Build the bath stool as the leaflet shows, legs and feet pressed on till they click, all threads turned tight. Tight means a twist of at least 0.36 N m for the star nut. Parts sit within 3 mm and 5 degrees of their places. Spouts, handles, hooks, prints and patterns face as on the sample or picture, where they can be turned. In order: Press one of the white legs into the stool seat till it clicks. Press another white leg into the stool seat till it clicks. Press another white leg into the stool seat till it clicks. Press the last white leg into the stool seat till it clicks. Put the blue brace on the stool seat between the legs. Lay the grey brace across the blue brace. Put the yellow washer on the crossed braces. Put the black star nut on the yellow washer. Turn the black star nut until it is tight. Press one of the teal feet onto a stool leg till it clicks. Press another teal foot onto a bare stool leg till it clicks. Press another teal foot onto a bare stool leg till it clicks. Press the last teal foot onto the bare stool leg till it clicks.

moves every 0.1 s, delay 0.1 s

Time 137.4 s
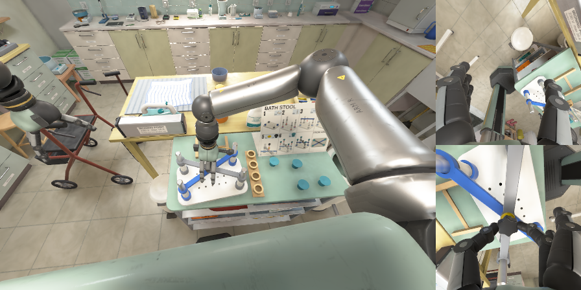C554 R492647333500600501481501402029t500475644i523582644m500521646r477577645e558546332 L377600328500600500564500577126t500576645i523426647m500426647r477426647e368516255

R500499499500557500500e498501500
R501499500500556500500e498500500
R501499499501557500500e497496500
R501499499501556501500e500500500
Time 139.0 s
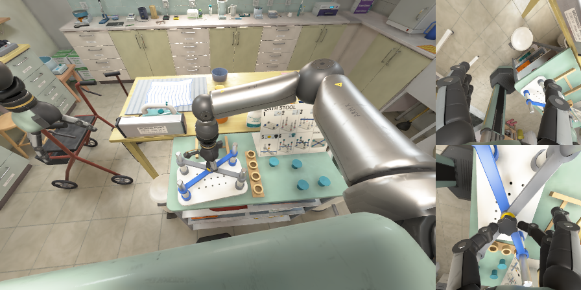C554 R492648334500600501457499590035t500472644i523580645m500524646r477577645e560551332 L377601328500600500564500577126t500576645i523426647m500426647r477426647e368517255

Rt500495500i500514492m500506500r500517491
R501500499500496500500t500499500i500513491m500502500r500513492
R501500499500480500500i500511492r500510492
R501499499500463500500r500507494e496491500
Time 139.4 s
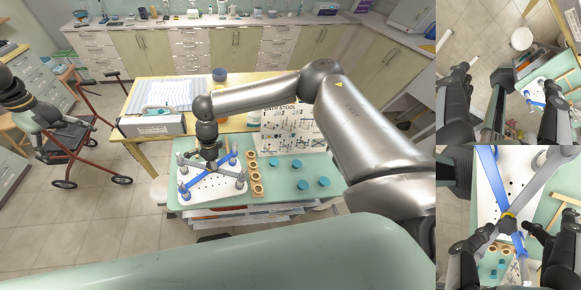C554 R492648334500600501455499589048t500466644i523594636m500531647r477595636e560551332 L377601328500600500564500577126t500576645i523426647m500426647r477426647e368517255

R501499499500452500500i500505496
R501499499500447500500r500503497e496487500
R501500498500444500500
R501499499500444500500r500501499e494486499
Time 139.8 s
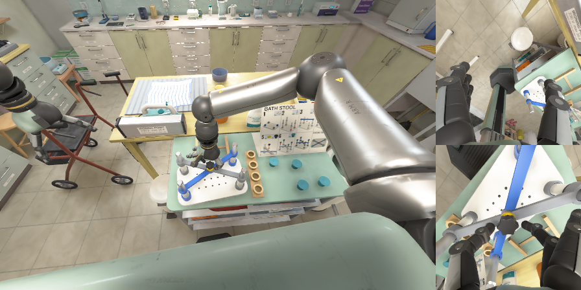C554 R492648334500600501409500542047t500466644i523602630m500531647r477601630e558546332 L377601328500600500564500577126t500576645i523426647m500426647r477426647e368517255

R502499499500444500500
R502499499500445500500e493485498
R501499499500444500500
R501499499500443500500
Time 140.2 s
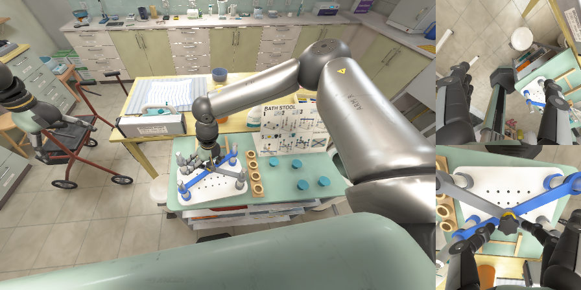C554 R492648334501600501408501461047t500467644i523602630m500531647r477603629e556540331 L377601328500600500564500577126t500576645i523426647m500426647r477426647e368517255

R501499499500445501500e492486497
R501500499500445501500
R501500499500444500500
R501499499500445500500
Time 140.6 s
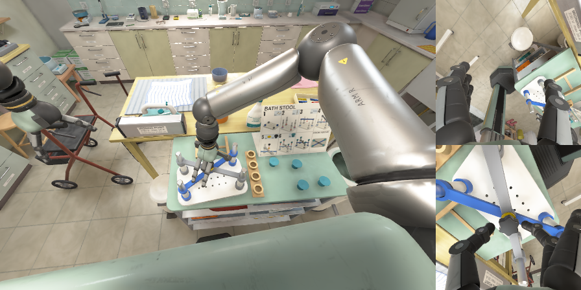C554 R492648334500600501479501402047t500467644i523602630m500531647r477602629e552532330 L377601328500600500564500577126t500576645i523426647m500426647r477426647e368517255

R501499499500445500500e488484495
R501499498500444500500
R501499499500443500500e494494498
R501499499500444500500
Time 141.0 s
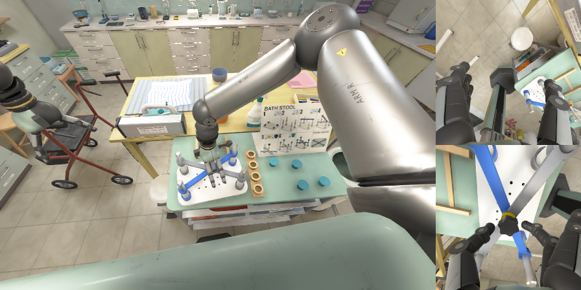C554 R492648334501600501558500419047t500467644i523602630m500531647r477602629e548527328 L377601328500600500564500577126t500576645i523426647m500426647r477426647e368517255

R502500500500444500500e501503501
R502499500500444501500
R502500499500444501500e500501500
R501499499501443500500t500501500m500498500e498501500
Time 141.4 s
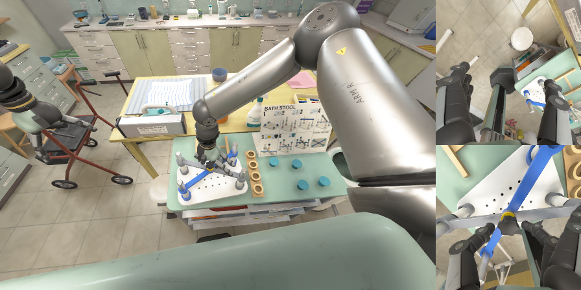C554 R492648334500600501598500478047t500467644i523602630m500531647r477602629e548527328 L377601328500600500564500577126t500576645i523426647m500426647r477426647e368517255

R500499498500445500500t500504500m500495500e499503501
R501499499500445500500e500504501
R502500499500450500500t500504500m500495500e501503501
R502500499500458500500t500504500m500495500
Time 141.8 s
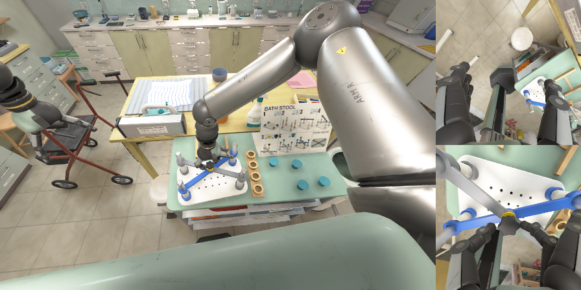C554 R492648334500600501576499565040t500469645i523602630m500527647r477602629e548527328 L377601328500600500564500577126t500576645i523426647m500426647r477426647e368517255

R501499499500475500500t500504500m500495500
R501499499t500504500m500495500
Rt500504500m500499500
Rt500505499m500490497r500499501
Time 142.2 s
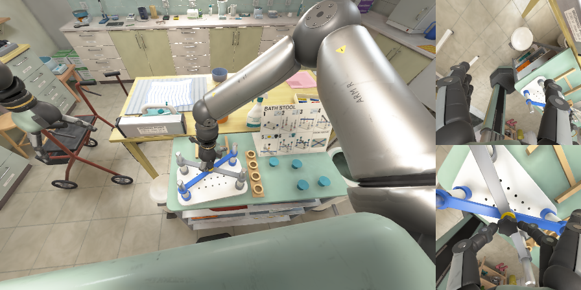C554 R492648334501600501552499585034t500472645i523602630m500524647r477602629e547526328 L377601328500600500564500577126t500576645i523426647m500426647r477426647e368517255

Rt500517494i500497502m500472488r500497503
Rt500527488i500494505m500458477r500494505
R501499499500504501500t500530487i500494505m500457475r500494505
R501499499500520501500t500530487i500494505m500457475r500494505
R501499499500537500500i500494505r500494505
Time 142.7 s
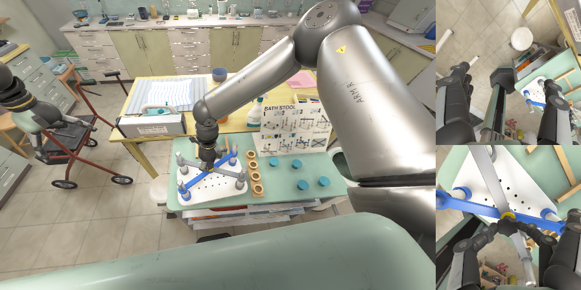C554 R492648334500600501554499584029t500474644i523598633m500521646r477598633e548526328 L377601328500600500564500577126t500576645i523426647m500426647r477426647e368517255

R501499499500548500500i500493505r500493505
R501498499500553500500i500494504r500493504
R501498499500556500500r500493504e508514504
R501499498500557500500i500496502r500493504
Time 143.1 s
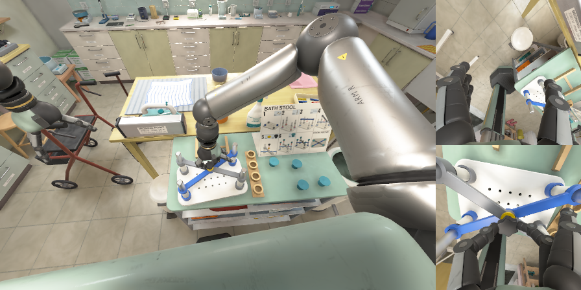C554 R492648334500600501594499533029t500475644i523590639m500521646r477590639e552532330 L377601328500600500564500577126t500576645i523426647m500426647r477426647e368517255

R501499498500557500500i500496502r500493504
R501499499500557500500i500496502r500493504
R501499499500555500500i500495503r500494503e504513502
R501499499501556500500
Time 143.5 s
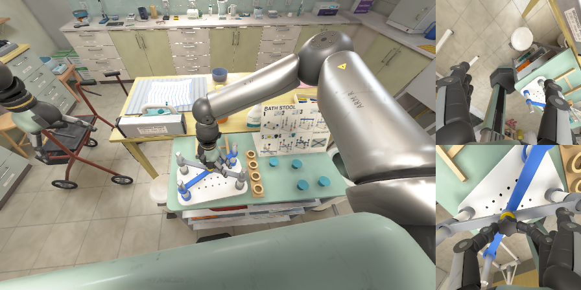C554 R492648333501600500587500451029t500475644i523585642m500521646r477582643e555539331 L377601328500600500564500577126t500576645i523426647m500426647r477426647e368517255

R501499499501556500500
R501499499500558501500
R501499500500557501500e505514501
R501499500500556500500
